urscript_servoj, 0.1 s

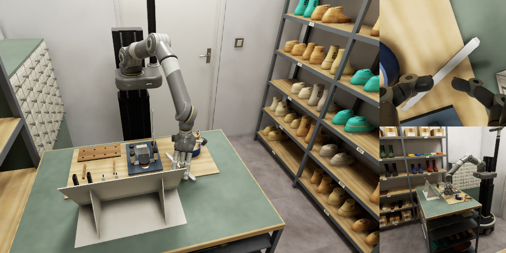R joints -21 61 -11 68 -4 61 19, 727 181 57, 0 0 -100, 89 -45 0, 27, tips 0 -27 158, 30 122 159, 0 24 160, -30 125 157. Torso joints 863. Base. Camera 1594 -71 858, -80 25 -55, 27 96 4
servoj([-0.3703, 1.0623, -0.1881, 1.1836, -0.0776, 1.0635, 0.3269])
rq_move(209)
set_thumb([0.000, -0.027, 0.158])
set_index([0.030, 0.122, 0.159])
set_middle([0.000, 0.024, 0.160])
set_ring([-0.030, 0.125, 0.157])
set_torso([0.863])
set_base([0.000, 0.000, 0.0000])

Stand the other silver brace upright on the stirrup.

servoj([-0.4190, 1.0566, -0.2746, 1.2422, 0.0341, 1.0273, 0.6714])
set_index([0.030, 0.126, 0.156])
set_ring([-0.030, 0.125, 0.156])
set_base([0.000, 0.000, -0.0001])
